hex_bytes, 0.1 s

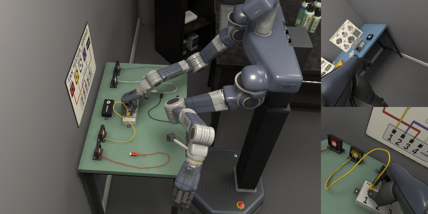R -160 1298 1109, -9 97 -24, -100 -8 5, 2, tips 17 34 124, 16 58 126, 7 45 63, -10 43 56, -22 42 51. L 80 1102 574, 0 100 1, 43 -1 90, 96, tips 15 12 123, 21 -106 124, 4 -106 125, -13 -107 122, -28 -104 102. Base. Camera 1358, 0 75 66, 100 0 0

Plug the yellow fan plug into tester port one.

8037F18047E27F3824FFF800800800800800800800800800800800800800800800800800800800800800000800800800800800800800800800800800800800800800800800800
